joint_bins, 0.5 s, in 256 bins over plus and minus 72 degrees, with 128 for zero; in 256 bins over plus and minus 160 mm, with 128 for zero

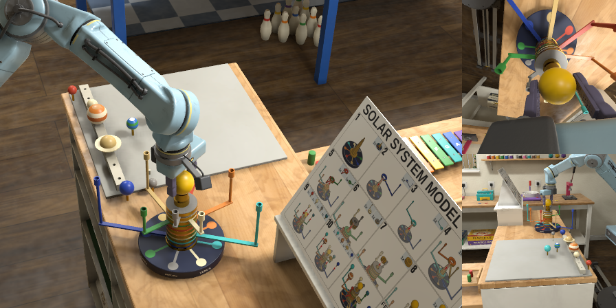R joints -18 46 -63 94 21 80 159, 558 -177 188, 1 1 -100, 84 54 1, 49. Torso joints 494. Base. Camera 239 -1226 1236, 29 70 -66, 94 -35 4

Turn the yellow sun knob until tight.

127 130 124 128 130 130 129 165 128 128 128 128
